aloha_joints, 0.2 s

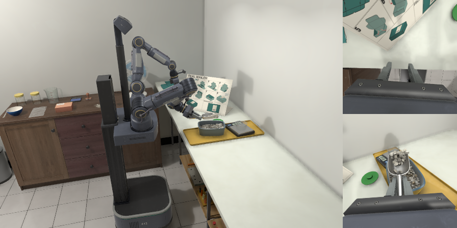R joints 2 64 36 126 -131 100 143, 479 -114 108, 81 -37 -45, -42 -91 0, 16. L joints -8 7 -14 120 -25 44 9, 389 281 183, 17 0 -98, 0 -100 0, 46. Torso joints 579. Base. Camera 47 -1743 935, 12 90 -43, 99 -16 -4
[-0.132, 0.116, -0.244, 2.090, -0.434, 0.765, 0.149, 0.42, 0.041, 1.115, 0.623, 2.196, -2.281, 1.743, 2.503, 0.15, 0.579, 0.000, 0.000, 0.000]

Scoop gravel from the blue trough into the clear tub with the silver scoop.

[-0.131, 0.117, -0.244, 2.090, -0.433, 0.764, 0.147, 0.42, 0.080, 1.061, 0.614, 2.079, -2.286, 1.595, 2.387, 0.00, 0.579, 0.000, 0.000, 0.000]
